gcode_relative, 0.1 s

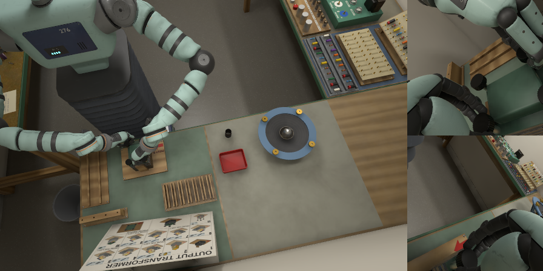R 351 88 136, 1 0 -100, -38 93 0, 20, tips 13 22 105, 20 54 105, 5 55 106. L 432 151 135, -1 0 -100, -38 93 0, 21, tips 13 -21 105, 20 -54 106, 5 -55 106. Base. Camera 780 392 1097, -38 1 -93, 20 98 -7

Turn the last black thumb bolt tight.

T1 G91 G1 X0.0 Y0.0 Z0.0 A0.0 B0.0 C0.0 S18.2
T1 M100 (thumb) 0.0 2.3 0.1
T1 M100 (index) 0.1 2.8 0.1
T1 M100 (middle) 0.0 -1.8 0.3
T2 G91 G1 X0.0 Y0.0 Z0.0 A0.0 B0.0 C0.0 S4.8
T2 M100 (thumb) 1.1 -13.2 -2.8
T2 M100 (index) -0.7 2.2 -1.6
T2 M100 (middle) 0.0 3.8 -2.7
